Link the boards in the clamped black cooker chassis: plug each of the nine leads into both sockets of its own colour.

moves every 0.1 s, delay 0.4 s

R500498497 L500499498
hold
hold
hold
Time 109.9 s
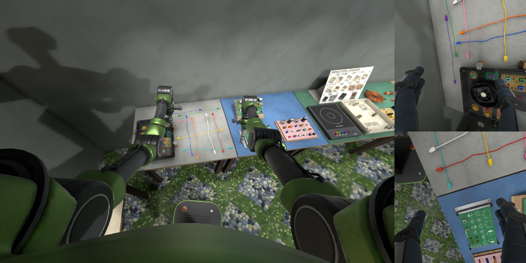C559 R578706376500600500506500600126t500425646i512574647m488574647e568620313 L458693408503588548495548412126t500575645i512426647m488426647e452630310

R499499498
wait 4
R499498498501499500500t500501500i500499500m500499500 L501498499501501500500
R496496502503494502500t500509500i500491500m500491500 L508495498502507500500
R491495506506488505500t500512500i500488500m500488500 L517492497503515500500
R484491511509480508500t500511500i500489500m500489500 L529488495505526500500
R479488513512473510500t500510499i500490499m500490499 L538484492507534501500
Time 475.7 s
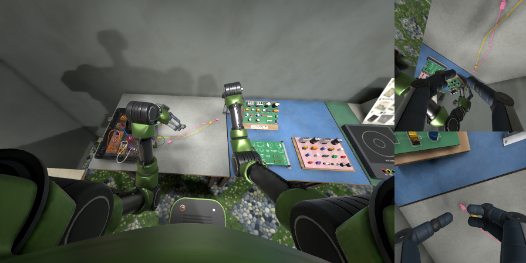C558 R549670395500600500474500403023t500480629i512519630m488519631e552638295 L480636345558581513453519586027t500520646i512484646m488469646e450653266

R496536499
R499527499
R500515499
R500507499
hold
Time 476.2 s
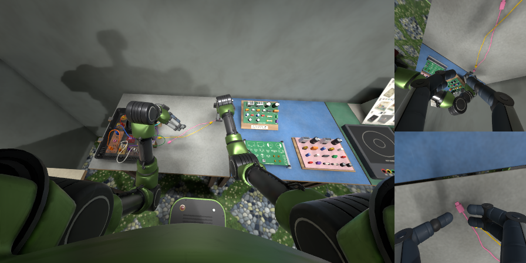C558 R539692396500600500492500400023t500479629i512519630m488519631e550639293 L480636345558581513453519586027t500520646i512484646m488469646e450653266

hold
hold
Rt500504500i500495500m500495500
hold
Rt500504501i500495500m500495500
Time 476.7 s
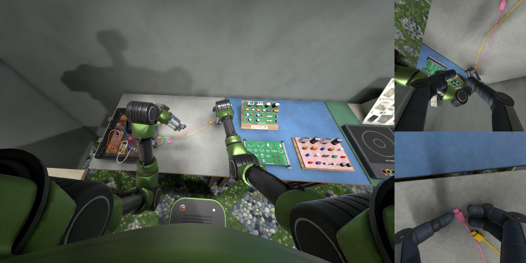C558 R538699396500600500494500400022t500480629i512519630m488519631e551639293 L480636345558581513453519586027t500520646i512484646m488469646e450653266

Rt500504501i500495500m500495500
Rt500504501i500495500m500495500
Rt500502500i500495500m500500499
Rt500499500i500495500m500501500
Ri500495500
Rt500503499i500499499m500497499
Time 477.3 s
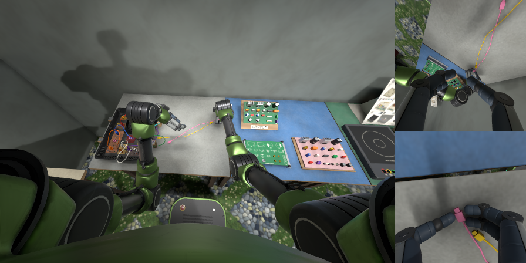C558 R538699396500600501494501400015t500483629i512515630m488515631e551639293 L480636345558581513453519586027t500520646i512484646m488469646e450653266

Rt500506497i500498498m500495498
Rt500509496i500497497m500493497
Rt500507497
R498493496m500495498
R494481491
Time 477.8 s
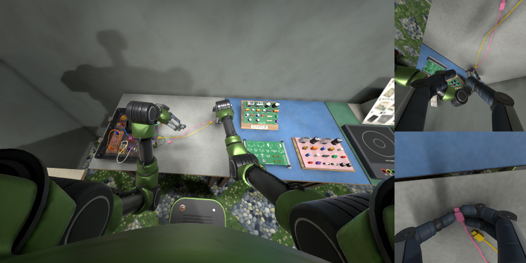C558 R538699396500600501494501400011t500484629i512509631m488514631e551639293 L480636345558581513453519586027t500520646i512484646m488469646e450653266

R488464485502504498500
R482448477505509496500
R478437473509515493500
R476431471512520491500
R476429473514524490500
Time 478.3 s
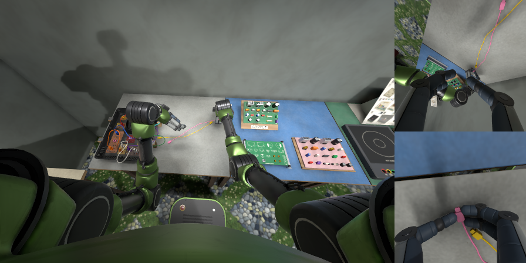C558 R538697395500600500494500400008t500486628i512510630m488513631e550639292 L480636345558581513453519586027t500520646i512484646m488469646e450653266

R478428474515526489500
R480426477516528488500
R481425478516529488500
R482424480517529488500
R482425480516528488500
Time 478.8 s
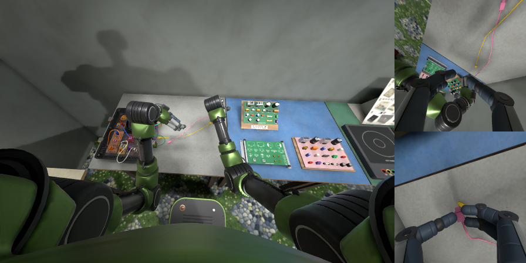C558 R529672386510599512474515404008t500486628i512510630m488513631e545644283 L480636345558581513453519586027t500520646i512484646m488469646e450653266

R484424481515527488500
R487424481514524490500
R495424481511520492500t500505498m500494497
R505425480508514494500
R522433479504509496500 L508499502
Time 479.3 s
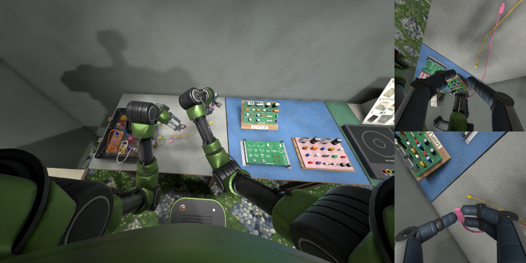C558 R522641377534590526445542428008t500486628i512510630m488513631e532640285 L480636345558581513453519586027t500520646i512484646m488469646e450653266

R541446477 L520497508
R558464475 L536495516500501501500
R568480474 L549493523500504503500
R573493473 L559494527499507505500
R573500472 L566497529499509507500
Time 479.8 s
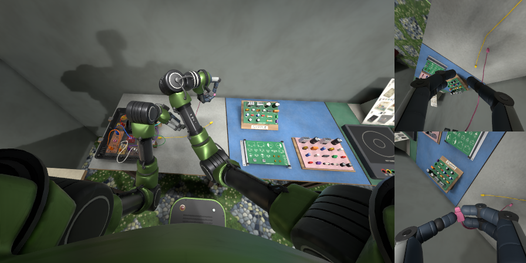C558 R520612370550582528434558451008t500486629i512510630m488513631e521630292 L480636345558580513453519586027t500520646i512484646m488469646e451653266

R569504473 L570504527499511509500
R562504475 L571514523499513510500
R551504479 L569526516499514510500
R538502484 L565538509499514510500
R525502489 L560547503500513510500
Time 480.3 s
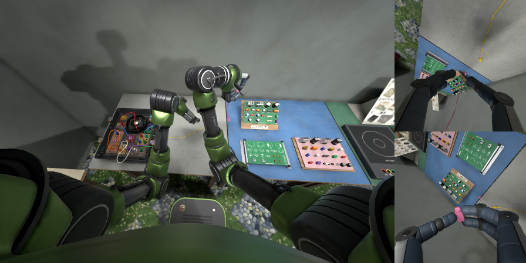C558 R545601360552581527434558453008t500486629i512510630m488513631e532636291 L497635354555583509457519588027t500520646i512484646m488469646e459648279

L556553499500512509500
L551553497500510508500
R500499498 L546550496500508506500
L538542496500505503500
L529533497
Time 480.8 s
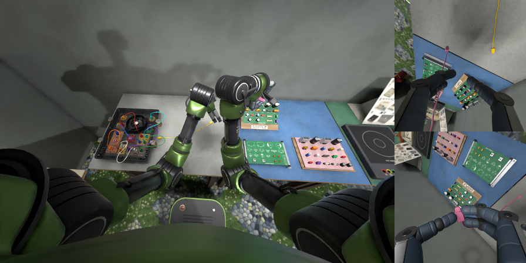C558 R568602352552581528434558453008t500486629i512510630m488513631e542642286 L526644362543590498472516595027t500520646i512484646m488469646e472642287

L519522498
hold
L503504499
Rt500504498m500493496
hold
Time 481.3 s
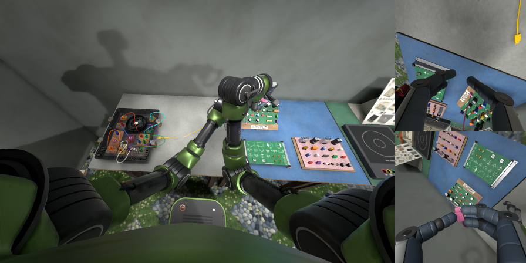C558 R570603351552581527434559453008t500486629i512510630m488513631e543642285 L546665361533594492483514597027t500520646i512484646m488469646e480640286

hold
hold
hold
R499499499
L498499499
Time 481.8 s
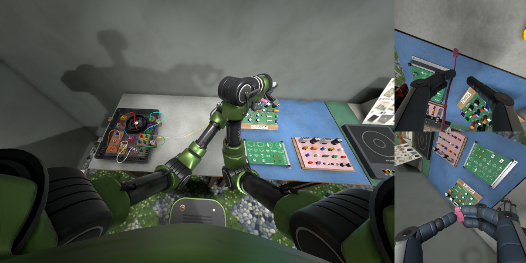C558 R570603351552581527434559453008t500486629i512510630m488513630e543642285 L550669361533594492483514598027t500520646i512484646m488469646e481640285

R498499499
hold
hold
hold
hold
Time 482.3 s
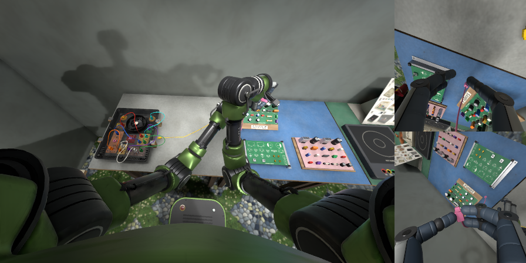C558 R570603351552581527434559453008t500486629i512510630m488512630e543642285 L549669361533594492483514598027t500520646i512484646m488469646e480640285

hold
B500504500
B500512500
B500522500
B500533500
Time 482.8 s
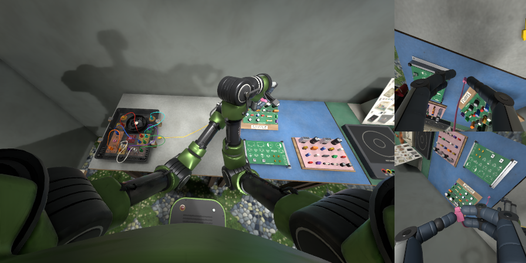C558 R570603351552581527434559453008t500486629i512510630m488512630e543642285 L549669361533594492483514598027t500520646i512484646m488469646e480640285

B500544500
B500552500
B500558501
B500562501
B500564500
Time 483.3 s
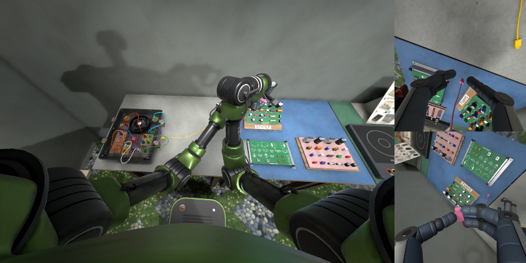C558 R569603351552581527434558453008t500486629i512510630m488512630e540642286 L548669361533594492483514598027t500520646i512484646m488469646e478641285

B500565500
B500564500
B500561500
B500557501
B500550501
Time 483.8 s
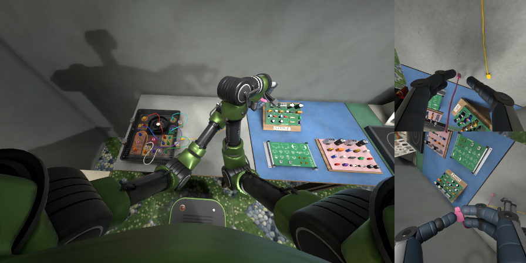C558 R569603351552581527434559453008t500486629i512510630m488512630e539642286 L549669361533594492483514598027t500520646i512484646m488469646e477641286

B500541500
B500531500
B500521500
B500510500
hold
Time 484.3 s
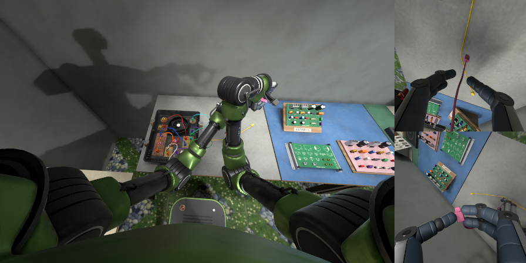C558 R570602351552581527434559453008t500486629i512510630m488512630e544642285 L550669361534594492483514598027t500520646i512484646m488469646e482640285

hold
B500500500
hold
hold
hold
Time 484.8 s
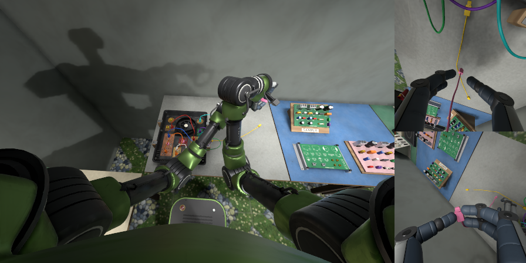C558 R570603351552581527434559453008t500486629i512510630m488512630e544642285 L550669361534594492483514598027t500520646i512484646m488469646e481640285

Rt500504499i500495497m500493495
hold
R501500499
R505507497 L502500498
R511515494501500501500 L505502498
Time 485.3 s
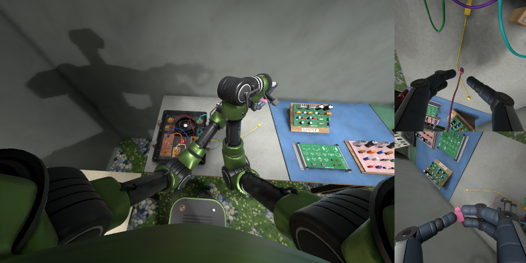C558 R570603351552581527434559453008t500486629i512510630m488512630e543642285 L549669361534594492483514598027t500520646i512484646m488469646e481640285

R525522491502500502500 L509503497
R539525488503500502500 L513505496
R548522486503500503500 L514505495
R550517486504500503500 L513505495
R543511488 L510504496500501501500
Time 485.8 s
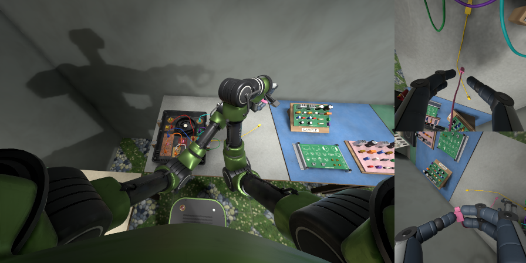C558 R571605350552581527434559453008t500485630i512510630m488512630e544643283 L550670361534594492483514598027t500520646i512484646m488469646e481640285

R533507490502501501500 L507503497
R519503493 L504502498
R509501496501500500500
Rt500505498i500496498m500494497
hold
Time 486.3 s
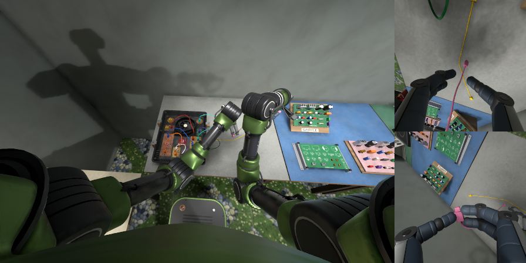C558 R589614346549582531431558456008t500485630i512510630m488512630e555649272 L555672360533594492483514598027t500520646i512484646m488469646e483639285

hold
hold
L502513502501498499500
L505528504502497499500
L511543506503496499500
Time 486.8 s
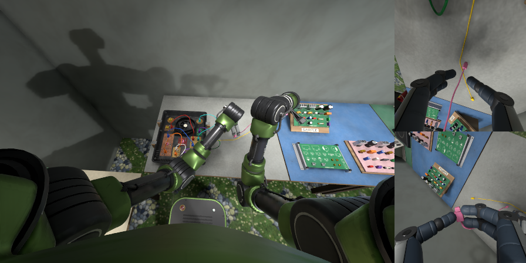C558 R595615344548582532431558456009t500485630i512510630m488512630e557650270 L556673359532594492484514598027t500520646i512484646m488469646e484639286

L515548506503495499500
L519540503
L519528500
L514514498
hold
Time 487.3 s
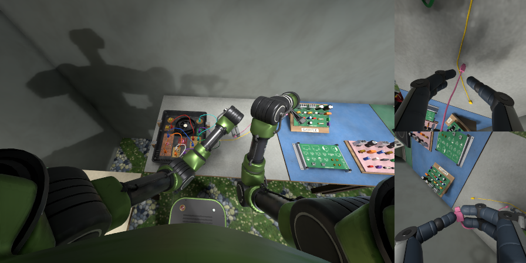C558 R595615344548582532431558456008t500485630i512510630m488512630e557650270 L558680361533594494481513597027t500520646i512484646m488469646e484639285

hold
hold
hold
L499499500500500502500
L498499500499500504500
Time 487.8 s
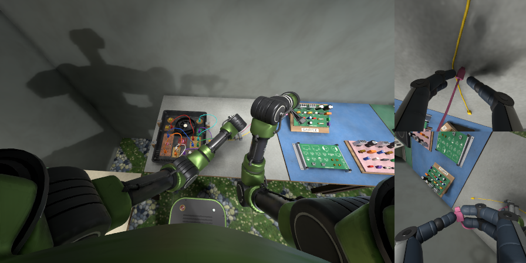C558 R595615344548582532431558456008t500485630i512510630m488512630e557650270 L565692362534594497478511597027t500520646i512484646m488469646e488637286

L498499500499500504500
hold
hold
hold
Lt500491500i500510499m500510501
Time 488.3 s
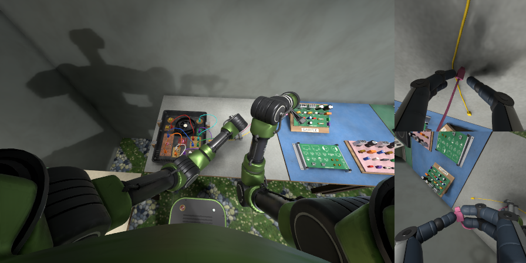C558 R595615344548582532431558456008t500485630i512510630m488512630e557650270 L565692362532595497478511597027t500520646i512484646m488469646e489636287

Rt500506497m500495497 Lt500481497i500522490m500517499
Lt500482496i500522489m500522494
Lt500483495i500521489m500523492
Lt500476489i500521488m500521491
Lm500516494
Li500522487
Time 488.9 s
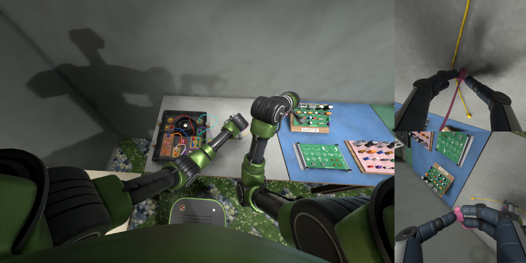C558 R595615344548582532431558456008t500485630i512510630m488512630e557650270 L565692362530595496478511597014t500514646i512490645m488476647e489635287

Lt500480490i500524486
Li500525486
hold
hold
R499514498 L493487504500500501500
